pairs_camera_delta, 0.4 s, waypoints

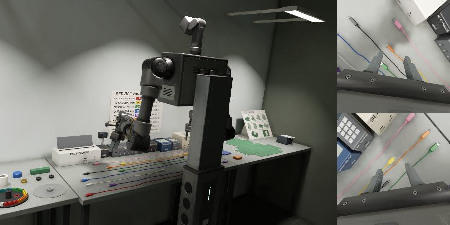R 167 199 2134, -13 89 44, 99 9 10, 56. L -339 220 1726, -36 90 24, 28 -14 95, 52. Base. Camera 1436, 10 -98 -17

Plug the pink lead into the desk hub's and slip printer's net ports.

R: position x=+49 y=+15 z=+57 rotation rx=-5.4 ry=+24.8 rz=+4.4 | L: position x=-32 y=+17 z=+1 rotation rx=+2.1 ry=-23.6 rz=-7.2 | base forward=+0 left=+0 turn_left=+0.0
